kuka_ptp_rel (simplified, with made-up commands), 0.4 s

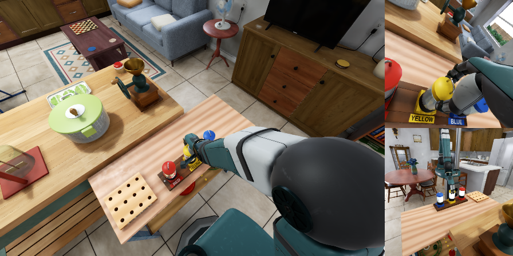R joints -74 25 129 -12 6, 180 474 135, -5 5 -100, 36 93 2, 48, tips 14 16 124, 24 79 125, 6 78 125. Torso joints 726. Base. Head 50 57. Camera -15 227 805, 35 42 -84, 77 -64 0

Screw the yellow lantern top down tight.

PTP_REL {A1 1.93, A2 3.11, A3 8.40, A4 -22.00, A5 37.50}
GRIP(35.1)
SET_thumb({thumb_x -1.9, thumb_y -9.6, thumb_z 1.6})
SET_index({index_x 0.9, index_y 5.5, index_z 0.5})
SET_middle({middle_x -0.5, middle_y 3.5, middle_z 0.6})
